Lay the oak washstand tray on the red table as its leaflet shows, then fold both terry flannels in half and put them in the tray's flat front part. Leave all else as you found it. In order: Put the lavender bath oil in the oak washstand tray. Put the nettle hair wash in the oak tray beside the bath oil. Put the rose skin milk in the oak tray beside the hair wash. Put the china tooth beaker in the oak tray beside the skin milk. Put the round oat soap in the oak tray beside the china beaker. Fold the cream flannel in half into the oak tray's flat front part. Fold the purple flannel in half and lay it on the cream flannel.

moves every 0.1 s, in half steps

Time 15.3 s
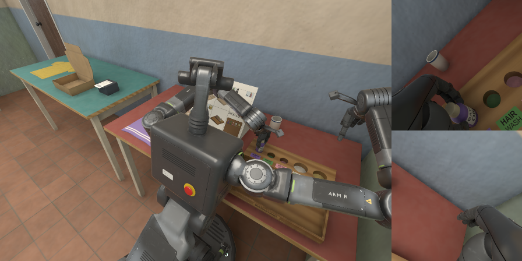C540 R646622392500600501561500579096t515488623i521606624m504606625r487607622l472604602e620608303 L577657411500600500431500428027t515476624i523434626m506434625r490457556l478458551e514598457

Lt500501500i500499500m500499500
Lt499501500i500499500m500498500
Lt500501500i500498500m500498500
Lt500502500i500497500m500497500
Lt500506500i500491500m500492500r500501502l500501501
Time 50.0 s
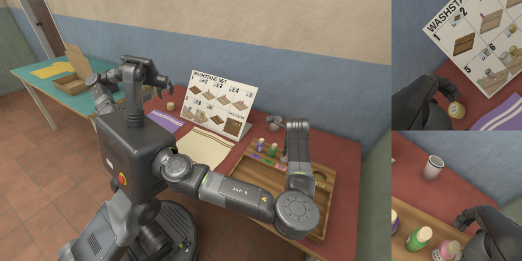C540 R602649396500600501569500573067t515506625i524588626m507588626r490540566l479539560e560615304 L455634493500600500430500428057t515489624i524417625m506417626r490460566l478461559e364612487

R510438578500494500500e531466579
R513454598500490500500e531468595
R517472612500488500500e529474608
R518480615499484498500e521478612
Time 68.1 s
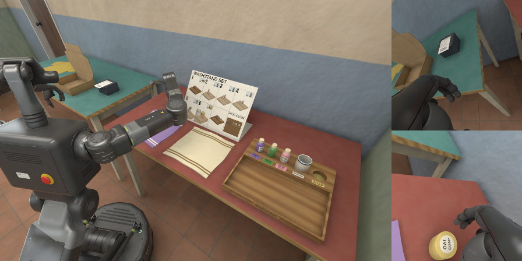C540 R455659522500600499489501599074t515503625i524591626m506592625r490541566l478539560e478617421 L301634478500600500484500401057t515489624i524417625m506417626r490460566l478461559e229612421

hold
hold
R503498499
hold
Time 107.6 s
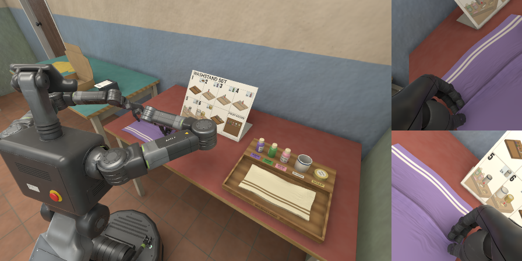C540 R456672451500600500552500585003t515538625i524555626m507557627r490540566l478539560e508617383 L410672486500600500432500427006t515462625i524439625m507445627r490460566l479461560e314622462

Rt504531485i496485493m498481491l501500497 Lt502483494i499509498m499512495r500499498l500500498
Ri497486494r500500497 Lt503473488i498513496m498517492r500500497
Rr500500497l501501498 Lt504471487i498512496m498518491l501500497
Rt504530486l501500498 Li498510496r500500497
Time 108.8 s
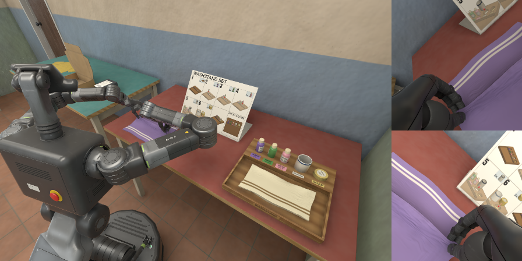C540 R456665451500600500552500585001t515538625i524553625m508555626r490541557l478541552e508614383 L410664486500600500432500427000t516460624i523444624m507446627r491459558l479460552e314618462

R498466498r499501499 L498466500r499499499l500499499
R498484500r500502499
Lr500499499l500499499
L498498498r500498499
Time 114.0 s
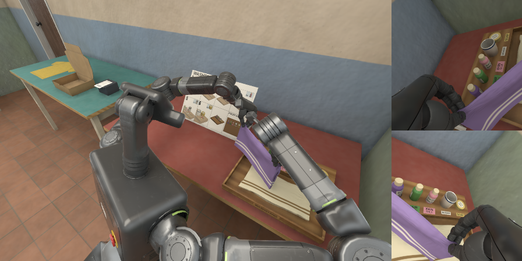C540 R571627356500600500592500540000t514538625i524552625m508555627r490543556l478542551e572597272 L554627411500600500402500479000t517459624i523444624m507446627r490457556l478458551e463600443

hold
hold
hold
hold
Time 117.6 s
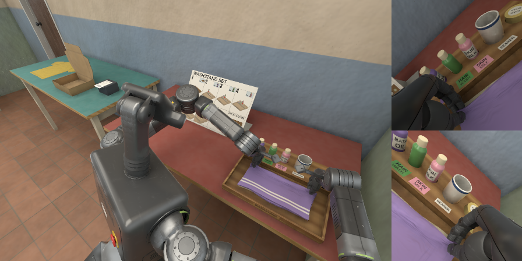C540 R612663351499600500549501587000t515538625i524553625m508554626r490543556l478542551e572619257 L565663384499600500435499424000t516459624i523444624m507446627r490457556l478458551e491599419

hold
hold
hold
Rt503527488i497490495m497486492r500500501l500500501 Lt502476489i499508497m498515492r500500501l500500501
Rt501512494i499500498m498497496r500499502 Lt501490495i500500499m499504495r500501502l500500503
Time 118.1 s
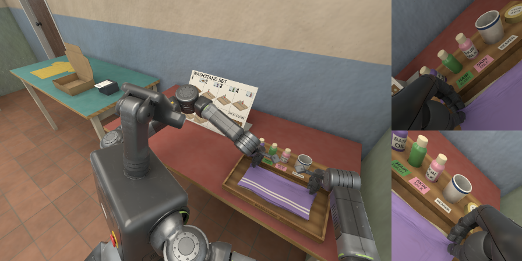C540 R612663351500600500549500587000t515538625i524553625m507554626r490543556l478542551e572619257 L564663384500600500435500424000t516459624i523444624m507446627r490457556l478458551e491599419

R497496499t500495499i500510500m499509498r500498505l501498504 Lt499508499i501492501m499491498r500501505l501502506
Rt500488500i500513501m501513500r500498508l501497507 Lt499514500i501489501m499487498r500502505l501502505
Rt500485501i500513501m500514501 Lt499517501i500489501m499487500l500501503
Rt500490501i500507501m500507501r500499505 Lt499510501i500495500m500493500r500500502l500500502
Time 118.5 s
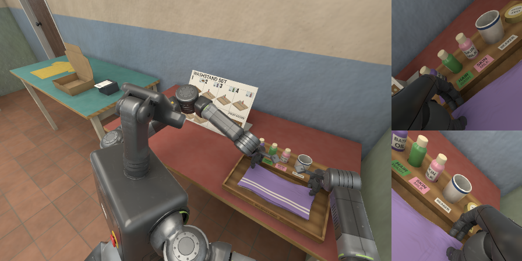C540 R612663351500600500549500587022t515529624i524566626m506566625r490541564l479539558e572619257 L564663384500600500435500424022t515471624i524434625m506434625r490459562l478460557e491599419

Rt500497500i500502500m500502500r500500502l500500502 Lr500500502
Ri500499500m500499500 Lt500499500m500501500r500500502l500500502
Rr500500501 Lt500499500r500500502
Lr500500502
Ll501501501
Lr500501501
Lr500501501
R498494501t500497500i500503500m500503500 L498496501t500504500i500497500m500496500
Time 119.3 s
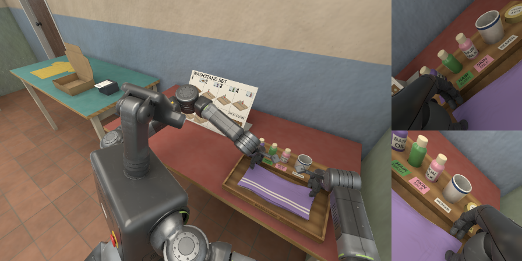C540 R612663351500600500549500587026t515526624i524567626m506567625r490540566l478539559e572619257 L564663384500600500435500424026t515474624i524432625m506433625r490460566l479461560e491599419

R498482501t500492500i500509500m500508500 L498482501t500509500i500491500m500491500
R496466500t500492500m500508500 L497466499
R495446498 L495448498
R493434494 L493436494
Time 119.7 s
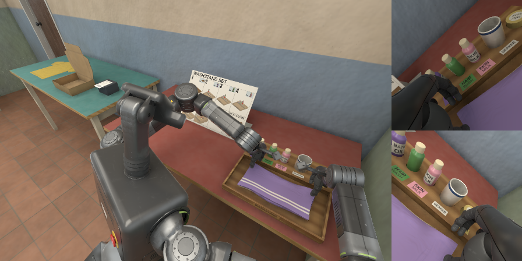C540 R612657351500600500549500587042t515518624i524576626m506575626r490540566l478539559e572618257 L564657384500600500435500424043t515482624i524424625m506424625r490460566l479461560e490596419

R489424490 L489424490e490460492
R484422483 L485420482e492456486
R481428478 L482428480
R483444477 L481446478
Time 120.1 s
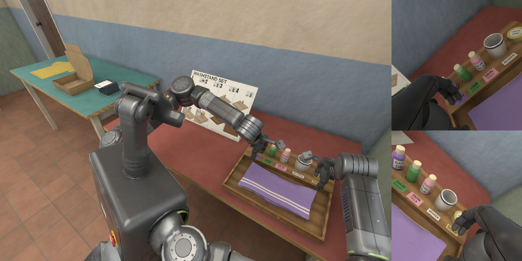C540 R610642348500600500549500587043t515518624i524576626m506576626r490540566l478539559e571612255 L562642381500600500435500424044t515483624i524423625m506424625r490460566l479461560e488588417

R487470486 L487470486
R494486496
hold
hold
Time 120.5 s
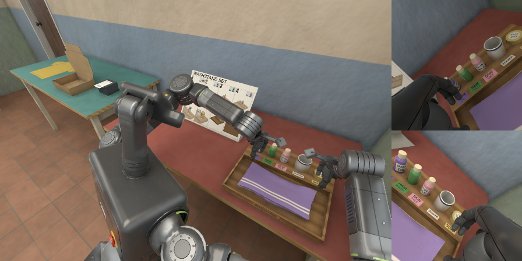C540 R608639346500600500549500587043t515518624i524576626m506576626r490540566l478539559e570611254 L561639379500600500435500424044t515483624i524423625m506424625r490460566l479461560e487586416

R496496502
hold
hold
hold
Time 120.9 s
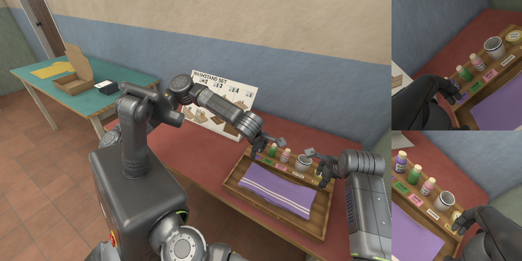C540 R608638346500600500549500587043t515518624i524576626m506576626r490540566l478539559e570611254 L561638379500600500435500424044t515483624i524423625m506424625r490460566l479461560e487586416

hold
hold
hold
hold
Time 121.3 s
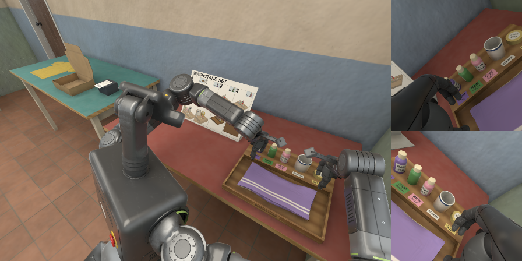C540 R608638346500600500549500587043t515518624i524576626m506576626r490540566l478539559e570611255 L561638379500600500435500424044t515483624i524423625m506424625r490460566l479461560e487586416

hold
hold
hold
hold
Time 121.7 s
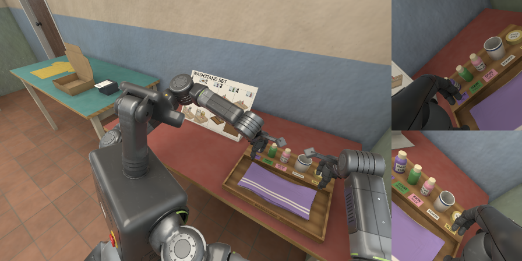C540 R608638346500600500549500587043t515518624i524576626m506576626r490540566l478539559e570611255 L561638379500600500435500424044t515483624i524423625m506424625r490460566l479461560e487586416

done
